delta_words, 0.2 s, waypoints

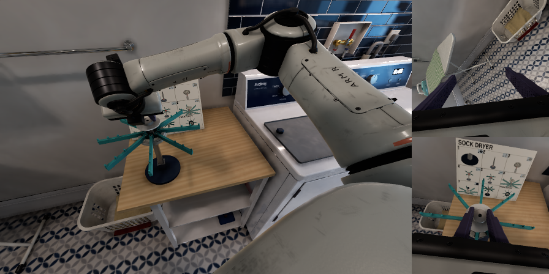R -199 288 416, -17 72 67, 97 0 24, 32. L -622 273 -97, -52 71 47, 75 65 -14, 128. Base. Camera 482, 0 67 74, 100 0 0

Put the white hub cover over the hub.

R down 7 close 31 L right 0 B500500500
